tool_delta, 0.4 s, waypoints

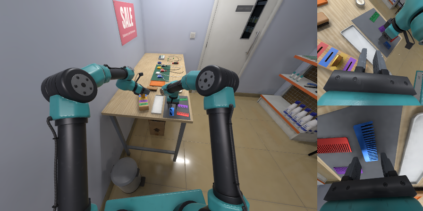R 115 595 651, 1 100 0, -99 1 14, 52. L -88 463 677, 76 58 30, 47 -18 -86, 20. Camera 626, 0 67 74, 100 0 0

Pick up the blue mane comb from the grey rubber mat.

R500500517500500500500 L505549513508514477500
